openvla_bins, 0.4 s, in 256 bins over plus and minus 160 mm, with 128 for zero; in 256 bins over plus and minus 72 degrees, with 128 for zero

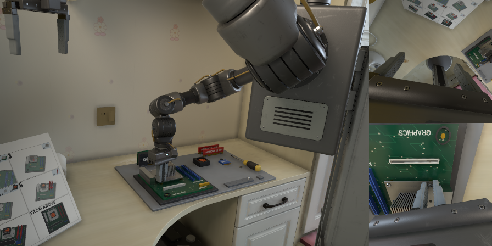R -90 215 1194, -6 96 27, -71 15 -69, 14. L -303 -158 642, -7 96 27, 41 -22 88, 110. Base. Camera 1351, 7 -96 -27

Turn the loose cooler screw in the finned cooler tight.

128 128 128 134 41 104 32 128 128 128 128 128 128 255 128 128 128
